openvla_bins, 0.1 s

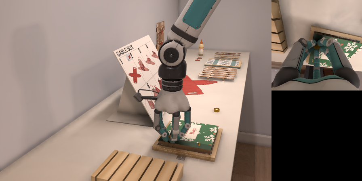R 105 135 834, 2 95 33, 90 -16 40, 16, tips 0 -16 147, 16 -5 146, 10 13 147, -10 13 147, -15 -5 147. Camera 1244, -2 -95 -32

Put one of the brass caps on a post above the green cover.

128 128 128 129 155 137 2 128 125 130 131 127 130 130 131 130 126 131 130 125 127 130
